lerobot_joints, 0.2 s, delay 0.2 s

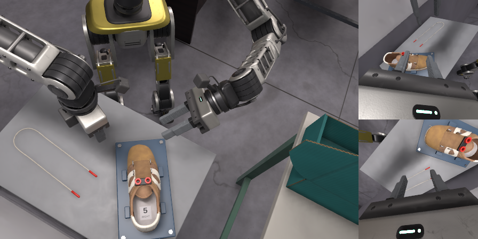R joints 123 32 -122 98 -64 74 -59, 451 -145 1044, 0 0 -100, 91 42 0, 60. L joints 50 35 -44 99 97 -62 112, 484 25 1041, 13 -87 -47, -90 10 -42, 44. Torso joints 437. Base. Camera 728 -59 1647, -38 18 -91, 22 97 9
{"right_j1.pos": 122.6, "right_j2.pos": 31.6, "right_j3.pos": -122.1, "right_j4.pos": 98.3, "right_j5.pos": -63.9, "right_j6.pos": 74.2, "right_j7.pos": -59.4, "right_grip.pos": 55, "left_j1.pos": 50.3, "left_j2.pos": 35.5, "left_j3.pos": -43.9, "left_j4.pos": 99.3, "left_j5.pos": 96.5, "left_j6.pos": -61.7, "left_j7.pos": 112.2, "left_grip.pos": 40, "t1.pos": 436.6, "forward.pos": 0.0, "left.pos": 0.0, "turn_left.pos": 0.0}

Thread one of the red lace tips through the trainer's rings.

{"right_j1.pos": 119.5, "right_j2.pos": 31.6, "right_j3.pos": -126.3, "right_j4.pos": 96.0, "right_j5.pos": -65.7, "right_j6.pos": 69.5, "right_j7.pos": -45.3, "right_grip.pos": 45, "left_j1.pos": 51.1, "left_j2.pos": 30.1, "left_j3.pos": -46.0, "left_j4.pos": 92.0, "left_j5.pos": 94.9, "left_j6.pos": -60.7, "left_j7.pos": 108.6, "left_grip.pos": 28, "t1.pos": 437.2, "forward.pos": -0.2, "left.pos": 0.0, "turn_left.pos": 0.0}
